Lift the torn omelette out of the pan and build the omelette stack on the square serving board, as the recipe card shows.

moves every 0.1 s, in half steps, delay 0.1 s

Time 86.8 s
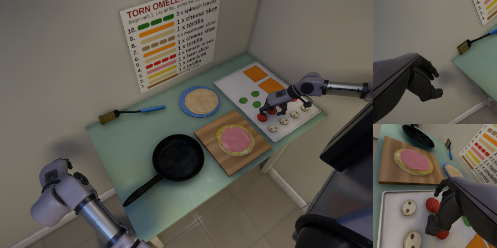C555 R599711405501600495401502512032t516514610i524579612m505544574r489540566l473538559e674627355 L400682320481595526545532416032t515477625i523430625m505430626r487430622l467429609e486652245

R474544520501500497500
R481538512
R490526502
R498518501
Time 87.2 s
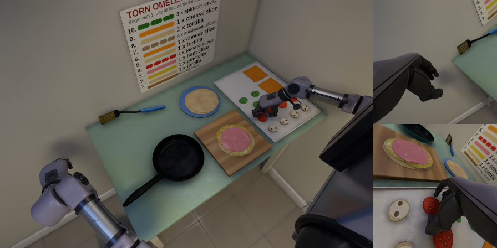C555 R593720408502600494401503512032t516514610i524579612m505544574r489540566l473538559e662642351 L400682320481595526545532416032t515477625i523430625m505430626r487430622l467429609e486652245

R500514500
R502512499
hold
Ri500502502
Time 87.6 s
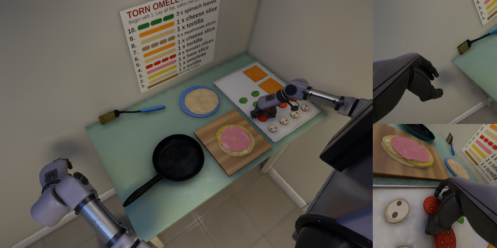C555 R593722409502600495401502511032t516514610i524578610m505544574r489540566l473538559e660644350 L400682320481595526545532416032t515477625i523430625m505430626r487430622l467429609e486652245

hold
Rt500502499i500499500
R504512498t500505499i500496500
R504514498t500509499i499492498m500500499r500500499l500500499
Rt501516497i499485496m500500497r500500497l500500497
Rt501521494i499481493
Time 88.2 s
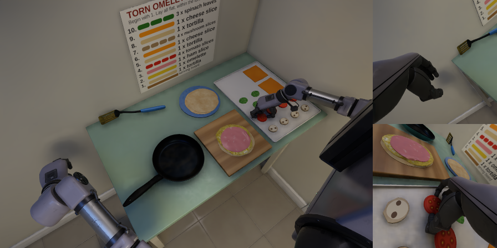C555 R592722409502600495401502512027t516517608i523575608m505544574r489540566l473538559e660644350 L400682320481595526545532416032t515477625i523430625m505430626r487430622l467429609e486652245

Rt501516496i499486496m500500497r500500497l500500498
Rt500511498i499492498m500500497r500500497l500500498
Rt501506500i500495500m500500497l500500498
Rt501504500i500497501m500500497r500500497l500500498
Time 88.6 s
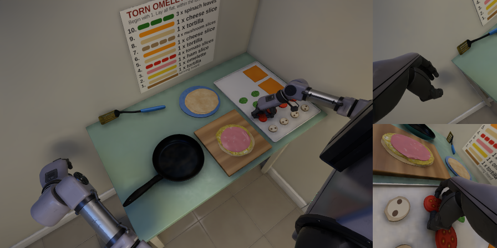C555 R593723409502600495401503512018t515523607i523568607m505544569r489540561l473538555e660644350 L400682320481595526545532416032t515477625i523430625m505430626r487430622l467429609e486652245

Rt501504500i500498501m500500497l500501498
Rt501503500i500498501m500500497r500501497l500501498
Rt500502500i500498501r500501499l500501499
Rt500501500i500499501m500500501r500501501l500501500
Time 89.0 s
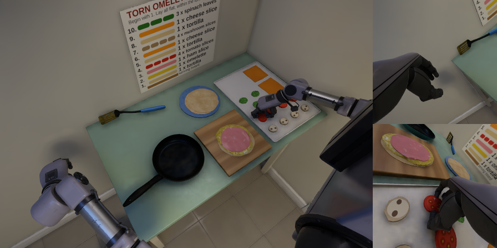C555 R593723409502600495401503512019t516523607i523570608m505544566r488541558l473538553e660644350 L400682321481595526545532416032t515477625i523430625m505430626r487430622l467429609e486652245

R501506497m500500503r500500503l500500502
R500502496t500500501m500500504r500500503l500499503
R500498496m500500503r500499503l500499503
R501492497i500498501m500500503
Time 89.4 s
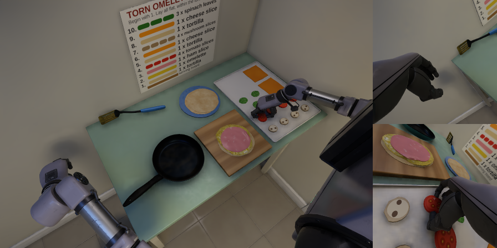C555 R593722409502600495401503512021t515522609i523571609m505544569r488541561l473538555e660644350 L400682320481595526545532416032t515477625i523430625m505430626r487430622l467429609e486652245

R501486497r500500502l500500502
R500480500i500498500m500500502r500500502
R501472502
R500468500m500500502l500500501
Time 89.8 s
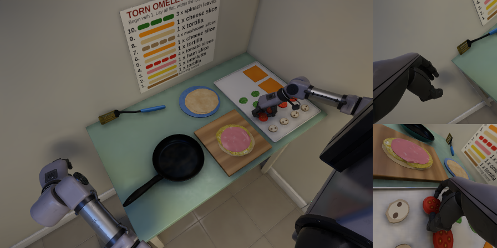C555 R593719408502600495401503512021t515521609i523571610m505544572r489540564l473538558e662642350 L400682320481595526545532416032t515477625i523430625m505430626r487430622l467429609e486652245

R502468499t500498500i500503500m500500503r500500502l500500502
R500474500t500497500m500500502
hold
hold
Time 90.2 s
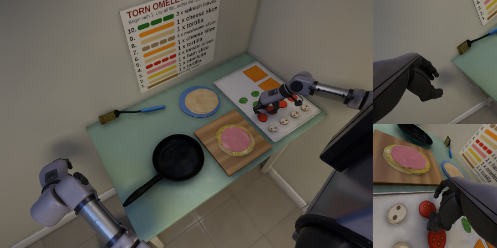C555 R593713408502600495401503512023t515520609i523573610m505544574r489540566l473538559e667637353 L400682320481595526545532416032t515477625i523430625m505430626r487430622l467429609e486652245

hold
R505498496500508500500t500497500i500502500
R509496490500516500500t500494502i500506502
R514494481500524500500
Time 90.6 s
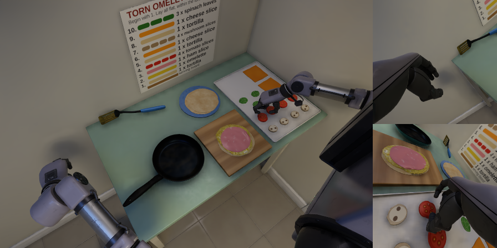C555 R593712408502600495401503516026t515518609i523575610m505544574r489540566l473538559e667636353 L400682320481595526545532416032t515477625i523430625m505430626r487430622l467429609e486652245

R517492478500528500500i500503501
R518492477500530500500
R517492478501530502500
R512494482501522502500
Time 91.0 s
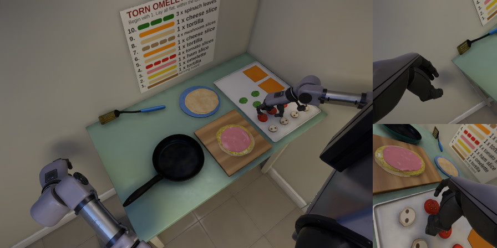C555 R597711403501600494407503536032t515514611i524579612m505544574r489540566l473538559e674631349 L400682320482595526545532416032t515477625i523430625m505430626r487430622l467429609e486652245

R508498488500514500500
R502498495500508500500
R501500497
R502500499500502500500
